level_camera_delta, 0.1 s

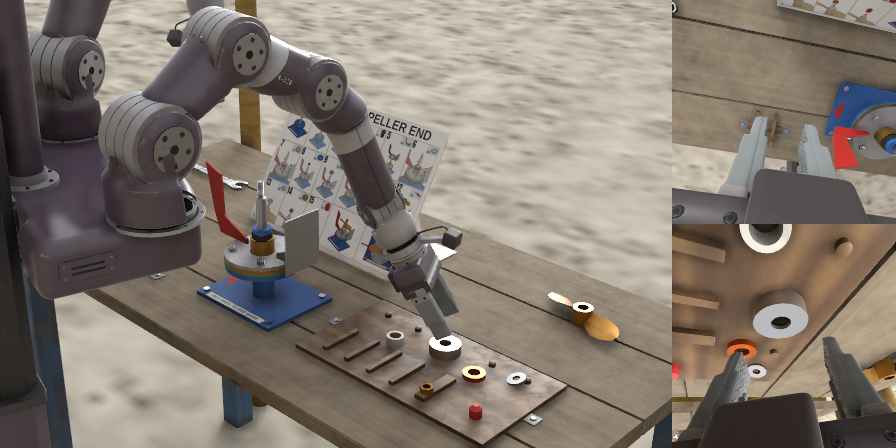R 179 880 1529, 49 86 -13, 26 0 97, 68. L -243 638 1973, 0 100 0, 71 0 -71, 30. Base. Camera 945, 0 42 91, 100 0 0

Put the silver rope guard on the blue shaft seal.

R500507500 L500500500 B500500500
